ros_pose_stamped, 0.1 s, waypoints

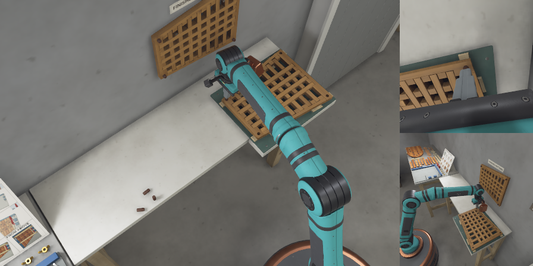R 822 -246 64, 0 0 -100, 99 -12 0, 0. Camera 268 433 1419, 33 -32 -89, -70 -71 -1
pose: {position: {x: 0.8224, y: -0.2461, z: 0.0642}, orientation: {x: 0.750, y: 0.662, z: 0.000, w: 0.002}}
gripper: {position: 0.0000}

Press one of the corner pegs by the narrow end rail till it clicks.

pose: {position: {x: 0.8221, y: -0.2453, z: 0.0639}, orientation: {x: 0.750, y: 0.661, z: 0.004, w: 0.001}}
